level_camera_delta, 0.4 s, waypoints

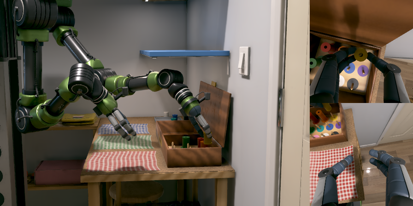R -82 265 1224, 61 79 0, 0 1 -100, 38, tips 0 -29 146, 12 27 146, -12 27 147. L 183 303 1367, 50 86 12, 22 0 -98, 21, tips 0 19 145, 12 -19 147, -12 -18 147. Base. Camera 410, 0 14 99, 100 1 0

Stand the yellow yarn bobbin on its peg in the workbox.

R500500500t500500500i500501500m500500500 L500503501499500502485t500489496i500509497m500509497 B500500500
